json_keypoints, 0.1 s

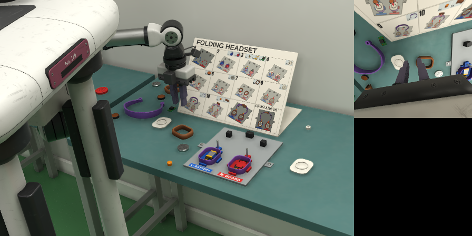R 666 -155 822, 0 0 -100, -34 -94 0, 21. Base. Camera -642 -601 1546, 82 29 -49, 27 -96 -10
{"arm": {"points": [666.5, -154.6, 942.4, 673.3, -135.3, 822.4, 659.0, -174.2, 822.5]}, "base": [0.0, 0.0, 0.000]}

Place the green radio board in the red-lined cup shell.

{"arm": {"points": [712.1, -121.7, 942.4, 719.2, -102.1, 822.4, 705.0, -141.0, 822.4]}}
